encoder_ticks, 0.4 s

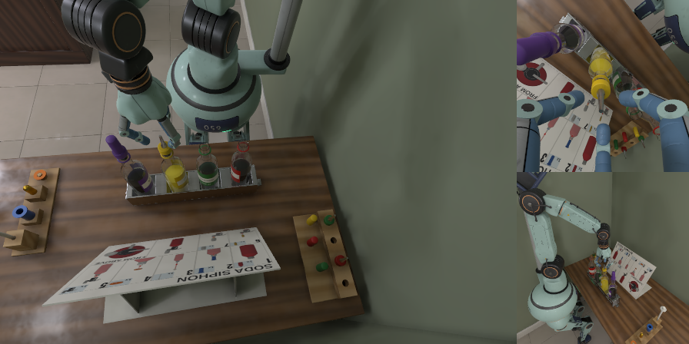R joints 29 -11 128 11 56 -140, 267 -124 309, 4 7 -100, -26 96 6, 46, tips 0 -33 145, 27 15 146, -26 16 146. Torso joints 263. Base. Camera 613 -6 811, -43 15 -89, 12 99 10
2382,1920,3508,2169,2685,455,46,0,-33,145,27,15,146,-26,16,146,263,0,0,2048

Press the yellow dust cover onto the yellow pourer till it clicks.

2369,1849,3511,2173,2684,425,51,0,-34,146,28,16,146,-28,17,146,263,0,0,2048
